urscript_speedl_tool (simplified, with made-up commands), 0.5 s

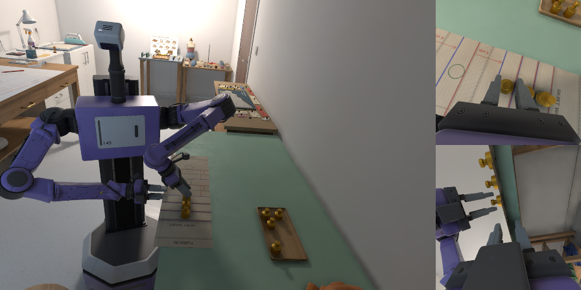R -155 712 911, 100 0 7, 0 100 0, 30. L -55 665 875, 60 79 12, 21 0 -98, 32. Base. Camera 715, 5 45 89, 99 -11 0

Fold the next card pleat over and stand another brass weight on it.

right: speedl(in_tool([-0.004, 0.000, -0.056, 0.00, 0.00, 0.00]), a=5)
right: rq_move(174)
left: speedl(in_tool([0.081, 0.041, -0.045, -0.03, 0.00, 0.04]), a=5)
left: rq_move(169)
set_base([0.000, 0.000, 0.000])
